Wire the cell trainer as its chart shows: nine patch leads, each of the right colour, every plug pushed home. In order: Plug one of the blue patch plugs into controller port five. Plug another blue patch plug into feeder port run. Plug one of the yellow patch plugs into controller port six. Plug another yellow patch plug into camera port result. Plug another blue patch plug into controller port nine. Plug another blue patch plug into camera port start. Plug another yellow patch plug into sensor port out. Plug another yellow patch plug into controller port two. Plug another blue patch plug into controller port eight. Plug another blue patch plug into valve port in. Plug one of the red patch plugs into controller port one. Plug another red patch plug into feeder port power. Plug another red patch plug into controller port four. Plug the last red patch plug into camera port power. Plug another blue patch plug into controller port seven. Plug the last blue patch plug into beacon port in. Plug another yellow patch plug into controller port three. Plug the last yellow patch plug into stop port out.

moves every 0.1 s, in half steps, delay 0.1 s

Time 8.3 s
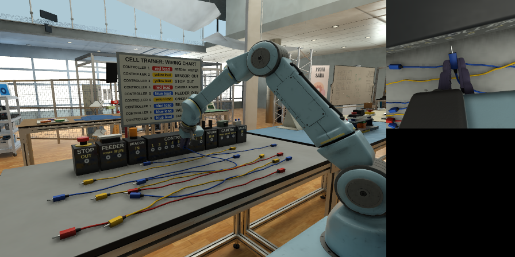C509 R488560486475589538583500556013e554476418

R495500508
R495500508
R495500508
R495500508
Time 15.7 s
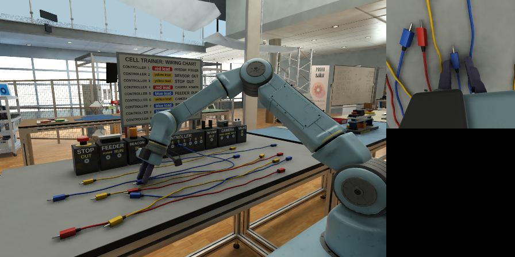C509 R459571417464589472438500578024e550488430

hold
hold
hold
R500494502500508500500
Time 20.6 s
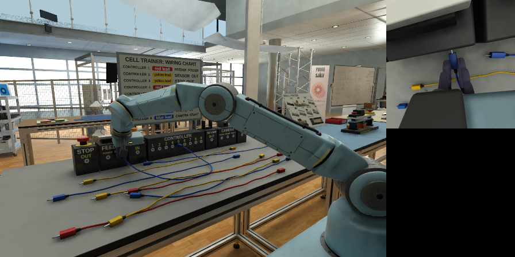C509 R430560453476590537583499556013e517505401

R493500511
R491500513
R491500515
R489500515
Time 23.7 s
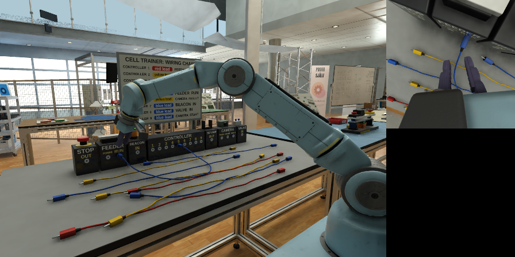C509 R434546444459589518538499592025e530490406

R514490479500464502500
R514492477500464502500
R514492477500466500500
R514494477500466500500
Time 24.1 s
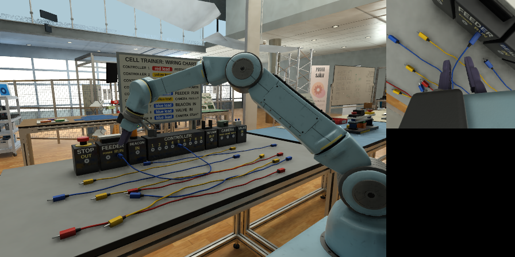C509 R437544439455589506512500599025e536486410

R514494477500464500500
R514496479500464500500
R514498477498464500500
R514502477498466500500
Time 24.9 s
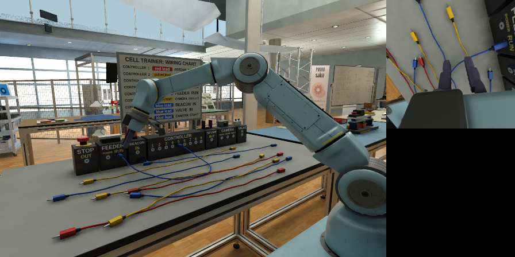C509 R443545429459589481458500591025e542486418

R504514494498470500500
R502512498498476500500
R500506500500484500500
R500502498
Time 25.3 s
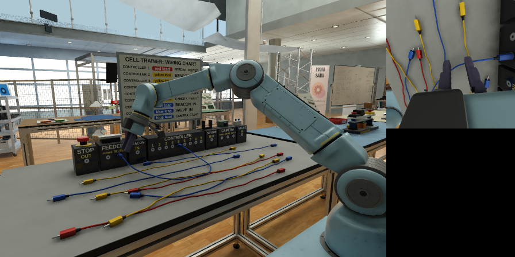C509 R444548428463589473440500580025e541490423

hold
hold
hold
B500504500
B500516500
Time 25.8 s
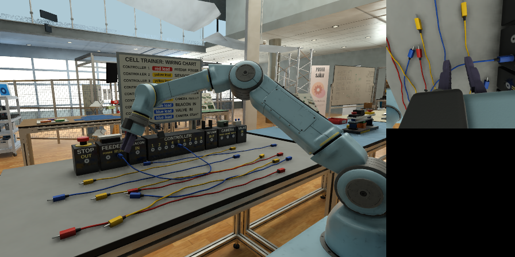C509 R444548428464589472439500579025e540491423

B500531500
B500543500
B500548500
B500546500
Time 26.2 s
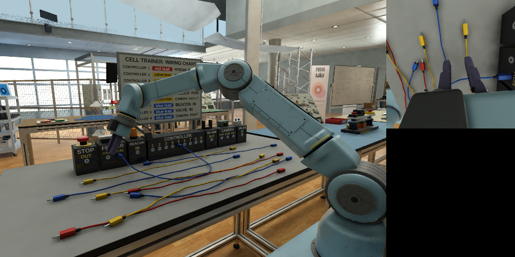C509 R431548420464589472439500579025e531491417

B500535500
B500519500
hold
hold
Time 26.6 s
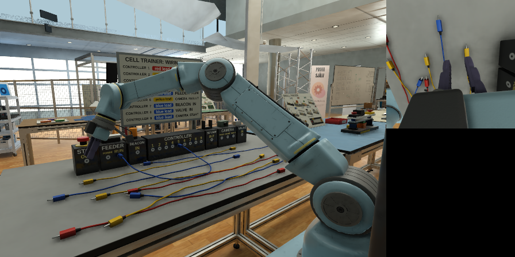C509 R420548412464589472439500579025e517491408

hold
hold
hold
hold
R489502515500504500500
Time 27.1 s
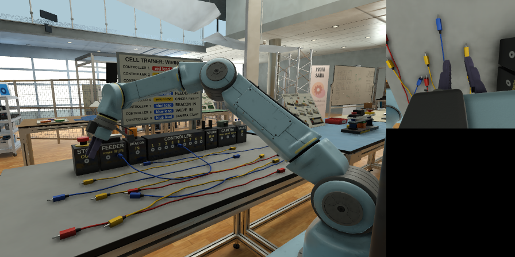C509 R421548413464589472439500579025e518491408

R478512528500506500500
R478542528500508500500
R485570519500508500500
R493580511
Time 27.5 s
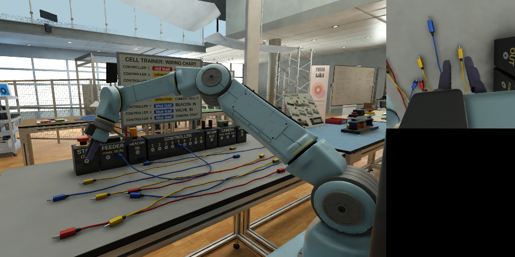C509 R417552417463589474442500582025e514495409

R496576504
R500560500
R500540500500500500475
R500518502
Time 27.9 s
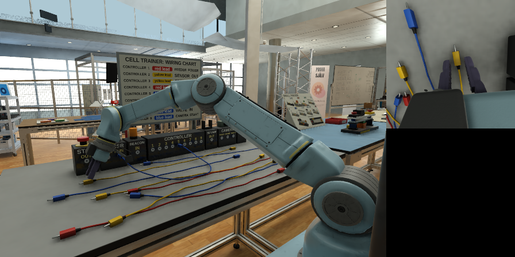C509 R416568418463589474444500583025e512501413

R498506502
R498500502
hold
hold
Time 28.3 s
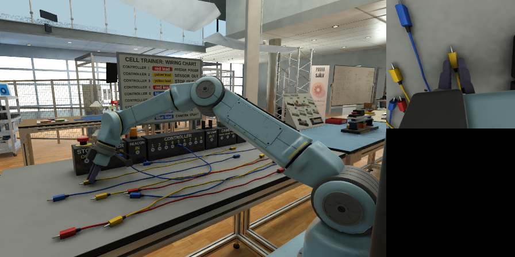C509 R416571419463589474444500583013e511503413

hold
hold
R506488502500508500500
R514474503500518500500
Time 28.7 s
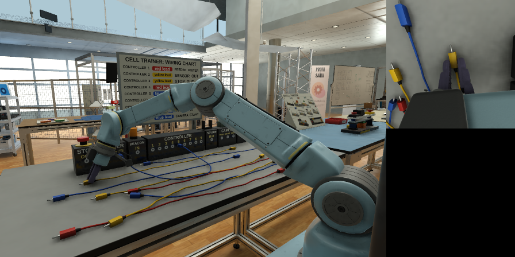C509 R416570419462589474444500583013e511503413

R529458508500526500500
R543450517500534500500
R560446530500536500500
R575446539500536498500
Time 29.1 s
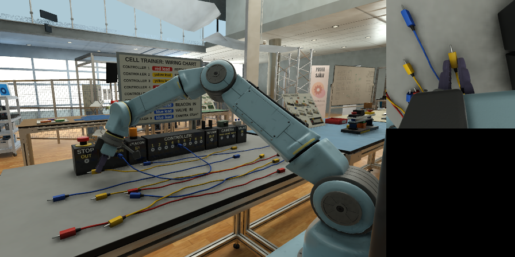C509 R424561422457589483464500593013e519492410

R584450546500538498500
R584456550502536500500
R584464556502536500500
R584470558500538498500
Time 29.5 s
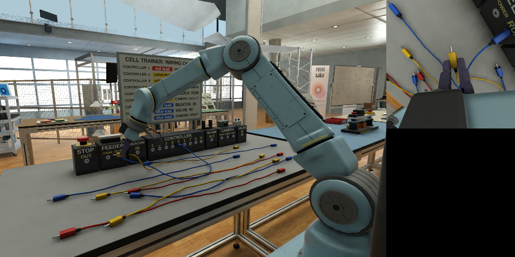C509 R442550432454589497491499600013e534477406

R587476562500538498500
R585484564500536500500
R585490568500536500500
R583496570500536498500
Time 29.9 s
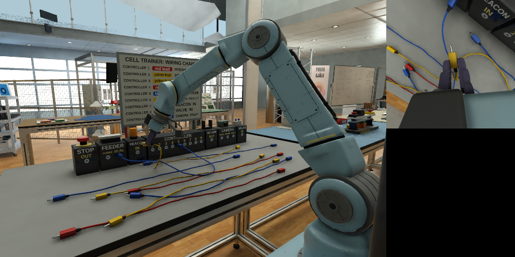C509 R461546446455589510520500598013e546468401

R582502574500538498500
R580508574500536500500
R578514575500536500500
R574520577500536500500
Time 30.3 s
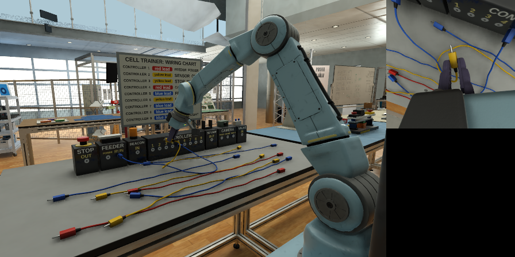C509 R479547462460589521547500588013e553466400

R566530581500538498500
R560536582500538498500
R545536573502536500500
R531536564502536500500
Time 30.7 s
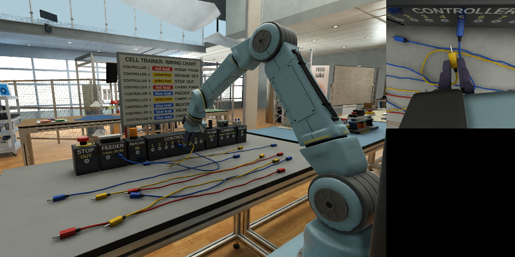C509 R494553479468589532570500571013e553468404

R511532545500530500500
R500524530500522500500
R493512521
R491502515
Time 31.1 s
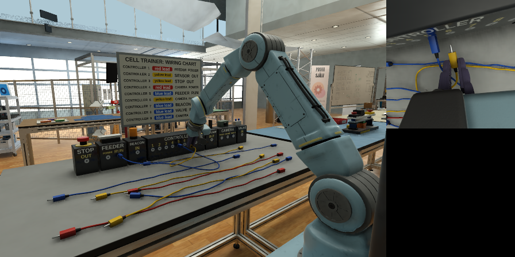C509 R496559489475589538583500556013e547473409

R495500508
hold
hold
hold
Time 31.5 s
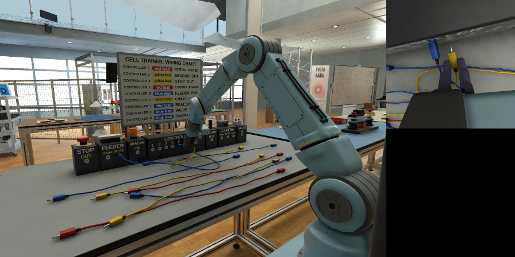C509 R495559490475589538583500556013e546474410

hold
hold
hold
hold
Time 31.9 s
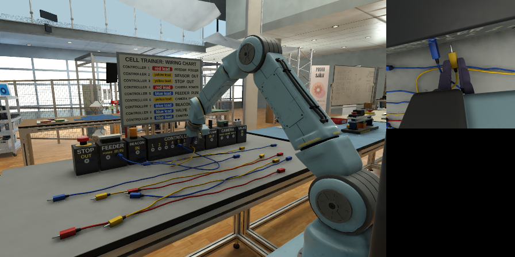C509 R495559490475589538583500556013e546474410

R498500500500502498500
R498500502
R498500506
R499500508
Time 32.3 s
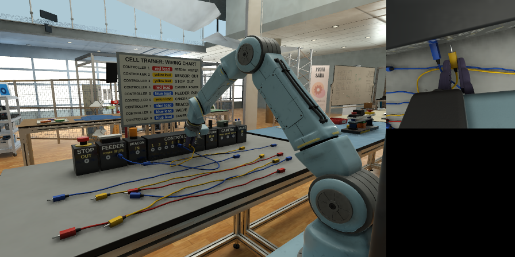C509 R495559490476589538583499556013e545474410

R495500508
R493500509
R495500508
R495500508
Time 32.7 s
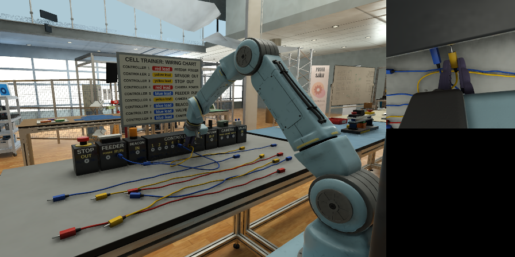C509 R494559492476589538583499555013e544475411

R493500509
R493500509
R491500511
R491500511
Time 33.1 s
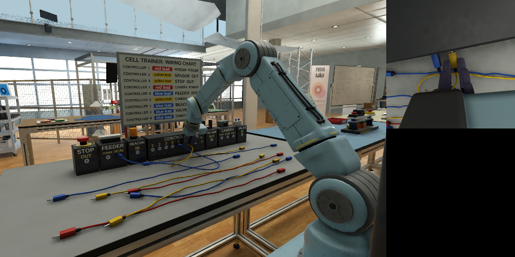C509 R493559494476590538583499555013e543477412

R491500513
R489500513
R491500513
R491500513
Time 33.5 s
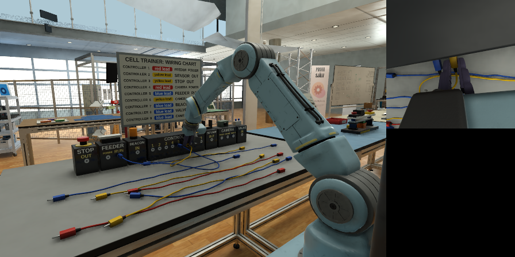C509 R492559495477590537583499555013e542478413

R498502502500500500500
R498500502502500502500
hold
hold
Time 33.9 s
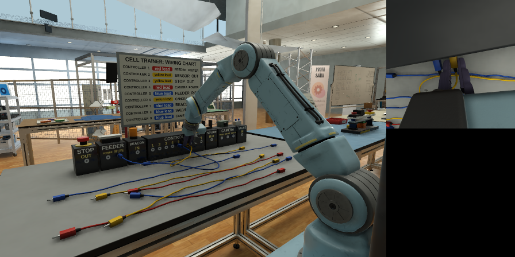C509 R492560495477590537584499555013e543478413

hold
hold
R500500500500500500500
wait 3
R500500500500500500514
R500500500500500500508
hold
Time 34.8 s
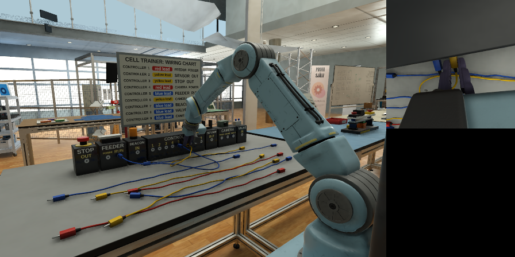C509 R492560495476590537584499555016e543478413

hold
hold
R500496498
R500490496502498502500
R500478494
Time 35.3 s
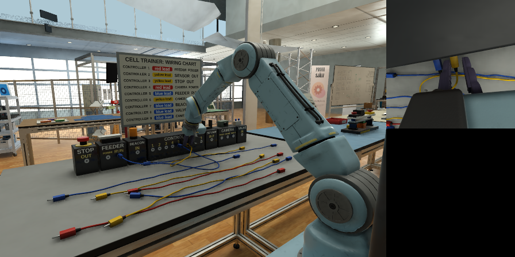C509 R492559495476590537583499555021e543477413

R504468494500502500504
R522462498500508500500
R542462503500516500500
R559472512500526500500
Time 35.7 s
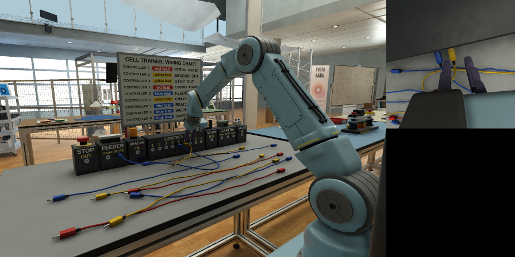C509 R496552494477589539585499552025e545474410

R568482521500532500500
R572490527500536500500
R576494529500538500500
R574498529500538500500
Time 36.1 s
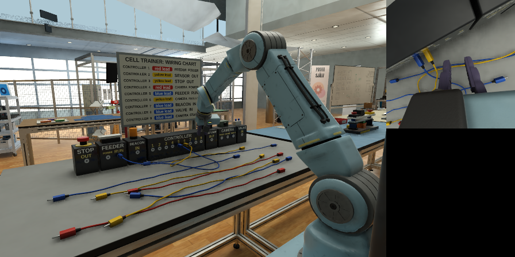C509 R511548499487589544596500529025e547471407

R574500531500538500500
R572502531500538500500
R572504529500538500500
R572508531500538500500
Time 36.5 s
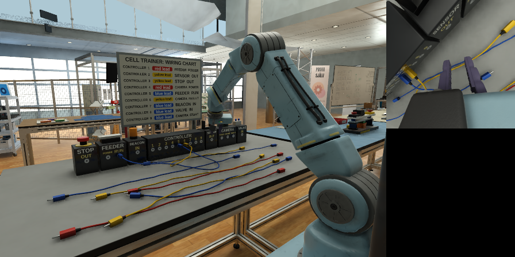C509 R527548505500589545600500500025e547472408

R572510531500538500500
R572512529500538500500
R572514529500538498500
R570522529500538500500
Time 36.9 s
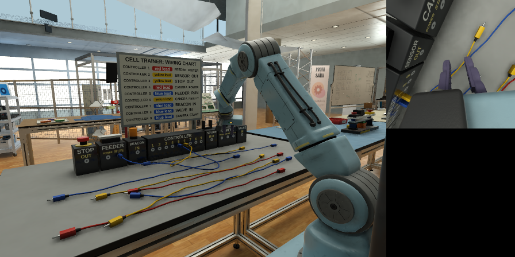C509 R543550511513589544596500471025e546475412

R566528527500538500500
R558530522500538500500
R539534517500536500500
R525532508500530500500
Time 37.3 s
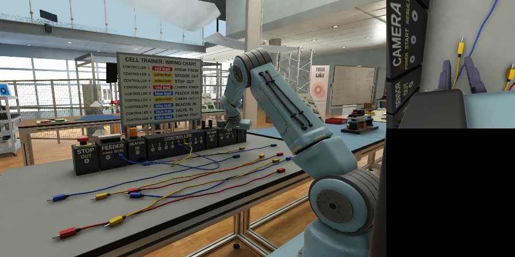C509 R555555516523589539585500448025e544482419

R510526503500522500500
R508516503500512500500
R508510505
R508506503
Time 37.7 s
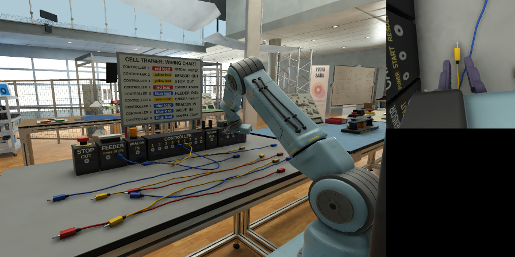C509 R560561518530589534575500434025e541487423

hold
hold
hold
R502508506500508500500
R507518510500516500500
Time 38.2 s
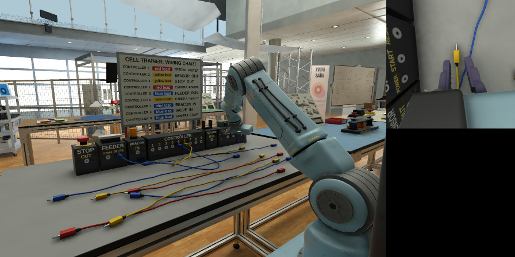C509 R560562518530589534575500434025e541487424

R507532508500520500500
R504538504500518500500
R502532502500510500500
R502522500500504500475
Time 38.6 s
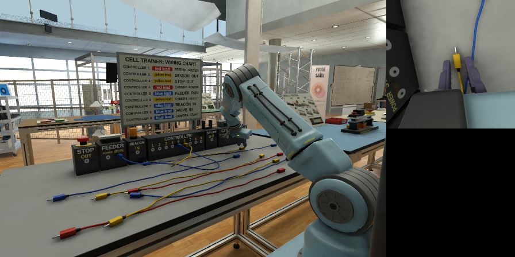C509 R561568520534589530566500425025e538493428

R502510498
R502504498
hold
hold
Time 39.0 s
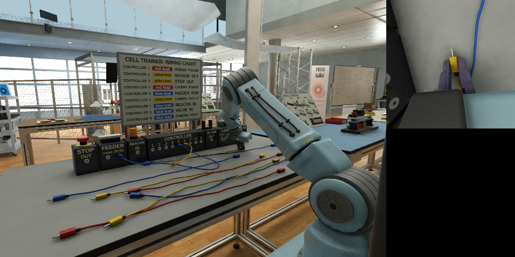C509 R562571519535589530565500424014e538495429

hold
hold
hold
R498496500500492500500
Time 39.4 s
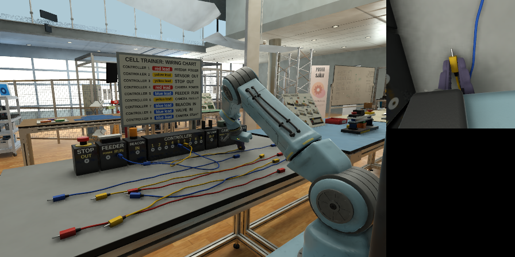C509 R562571519535589530565500424013e538494429

R498492500500482500500
R498486500500472500500
R496480500500466500500
R498476500500464500500
